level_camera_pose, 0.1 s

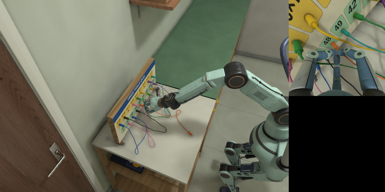R -52 1092 924, -62 64 45, 66 74 -15, 6, tips 0 -11 142, 9 5 141, -10 6 142. Base. Camera 1198, -4 73 68, 100 6 0
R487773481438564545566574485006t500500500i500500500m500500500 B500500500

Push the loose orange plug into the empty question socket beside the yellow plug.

R494769477439565545566573485004t500500501i500500501m501500501
